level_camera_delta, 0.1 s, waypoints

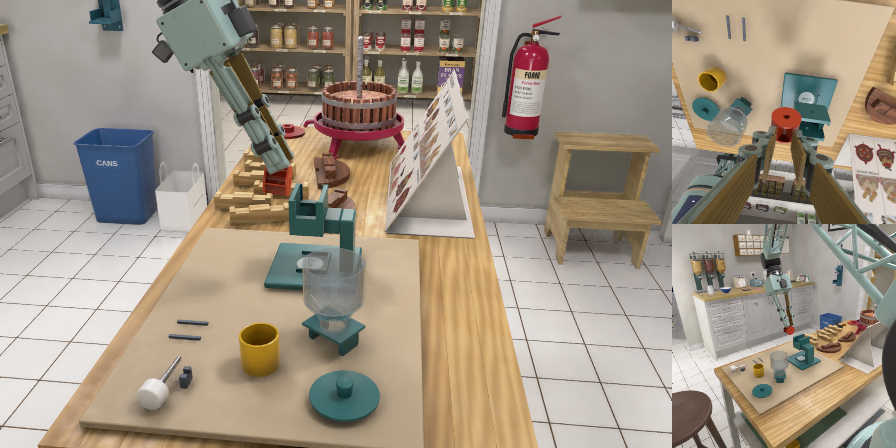R -90 318 875, 45 89 -7, 12 2 99, 24. Camera 569, 0 45 89, 100 -1 0

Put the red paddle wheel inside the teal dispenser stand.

R529500530500500499497
